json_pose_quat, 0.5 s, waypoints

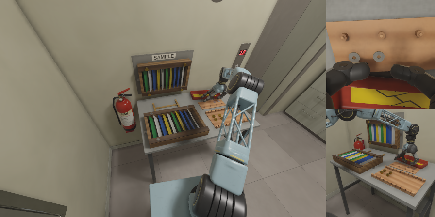R 840 -449 42, 1 1 -100, -1 100 1, 30, tips 0 -28 158, 30 125 156, 0 25 160, -30 125 157. Base. Camera 21 191 796, 71 -10 -70, -15 -99 0
{"arm": {"position": [0.840, -0.449, 0.042], "rotation": [0.003, -0.004, 1.000, 0.003], "gripper": 0.030, "thumb": [0.000, -0.028, 0.158], "index": [0.030, 0.125, 0.156], "middle": [0.000, 0.025, 0.160], "ring": [-0.030, 0.125, 0.157]}, "base": [0.000, 0.000, 0.000]}

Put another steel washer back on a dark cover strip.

{"arm": {"position": [0.840, -0.450, 0.003], "rotation": [0.004, -0.005, 1.000, 0.002], "thumb": [0.000, -0.029, 0.158], "index": [0.030, 0.126, 0.157]}}
